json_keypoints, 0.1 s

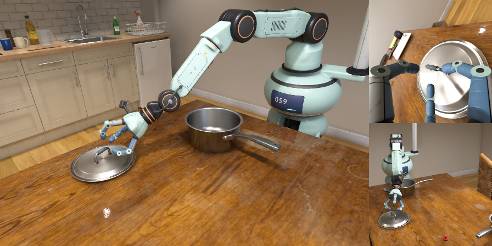R 791 -283 69, 79 -38 -48, -52 0 -85, 49, tips 0 -32 133, 28 17 134, -28 16 134. Camera 1076 390 480, -62 -64 -45, -71 70 -3
{"arm": {"points": [696.2, -236.7, 127.3, 808.9, -282.5, 99.0, 772.8, -282.6, 40.0], "thumb": [0.0, -32.4, 133.4], "index": [28.3, 16.6, 134.0], "middle": [-28.3, 16.4, 133.8]}}

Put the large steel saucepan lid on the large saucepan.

{"arm": {"points": [705.2, -243.8, 124.0, 817.6, -284.4, 91.0, 782.8, -291.1, 39.8], "thumb": [0.0, -29.8, 132.9], "index": [24.5, 13.8, 132.4], "middle": [-24.5, 13.8, 132.1]}}
